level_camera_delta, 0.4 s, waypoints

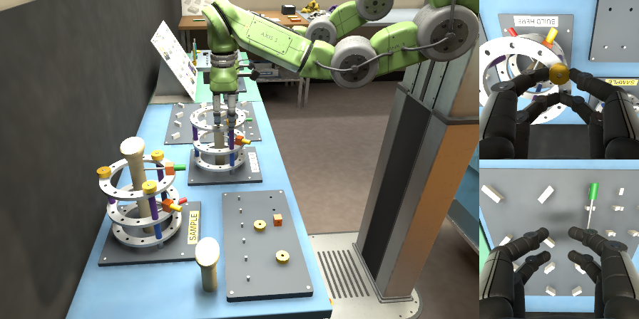R -37 491 1190, 0 100 0, 11 0 -99, 24, tips 18 -20 147, 18 20 147, -18 20 146, -18 -20 146. L -41 393 799, 0 100 0, 6 0 -100, 21, tips 18 18 146, 18 -19 146, -18 -4 142, -18 7 142. Base. Camera 564, 0 54 84, 100 0 0

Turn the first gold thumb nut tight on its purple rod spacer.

R500500500500500500501t500500500i500501499m500500500r500500500 L507500514500607500485t500482493i500525490m500512494r500488494 B500500500
